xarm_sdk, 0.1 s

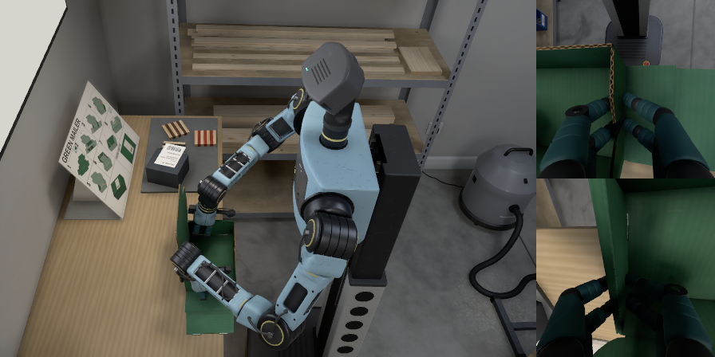R 392 -138 35, 20 -14 -97, -3 99 -14, 2, tips 18 -14 127, 19 5 123, -19 5 126, -19 -13 127. L 338 80 21, -28 -18 -94, -7 98 -17, 0, tips 19 2 130, 19 -12 131, -19 -9 130, -19 4 128. Base. Camera 270 917 1324, -6 -71 -70, -100 2 6
right.set_servo_cartesian([392.1, -138.3, 34.8, -171.6, 11.3, -176.8])
right.set_gripper_position(18)
right.move_thumb(18.3, -13.8, 126.8)
right.move_index(18.6, 4.8, 123.3)
right.move_middle(-18.6, 5.3, 125.8)
right.move_ring(-18.6, -13.5, 127.3)
left.set_servo_cartesian([337.9, 79.7, 21.1, -169.6, -16.9, -179.0])
left.set_gripper_position(0)
left.move_thumb(18.9, 1.6, 129.9)
left.move_index(18.6, -12.0, 130.8)
left.move_middle(-18.6, -9.4, 130.2)
left.move_ring(-18.6, 3.6, 127.7)
base.move(0.0, 0.0, 0.0)

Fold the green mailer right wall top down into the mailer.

right.set_servo_cartesian([392.0, -140.0, 34.1, -179.5, 10.8, -176.3])
right.set_gripper_position(0)
right.move_thumb(18.3, 4.5, 117.0)
right.move_index(18.6, -16.4, 110.2)
right.move_middle(-18.6, -12.7, 115.7)
right.move_ring(-18.6, 24.2, 94.3)
left.set_servo_cartesian([336.3, 80.3, 13.9, -170.0, -18.1, -178.9])
left.move_thumb(18.7, -8.8, 124.5)
left.move_index(18.6, 8.0, 120.9)
left.move_middle(-18.6, 10.8, 120.8)
left.move_ring(-18.6, -11.3, 121.1)
